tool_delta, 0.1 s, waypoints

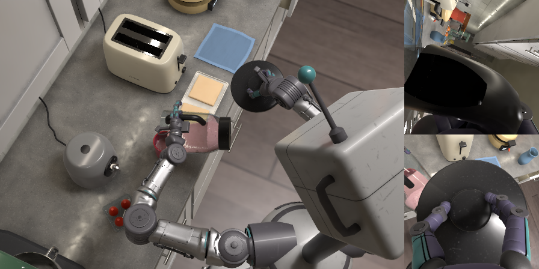R 177 1098 638, -32 74 59, 62 -30 72, 41, tips 0 -30 96, 8 20 96, -8 26 97. L -31 1242 650, 9 -1 100, -35 -94 3, 0, tips 0 -5 90, 8 25 29, -8 26 29. Camera 1519, 3 92 40, 100 -3 0

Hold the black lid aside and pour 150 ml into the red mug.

R499499499500500500486t500519496i500487496m500482496 L501503500501501498500t500499499i500467484m500466484
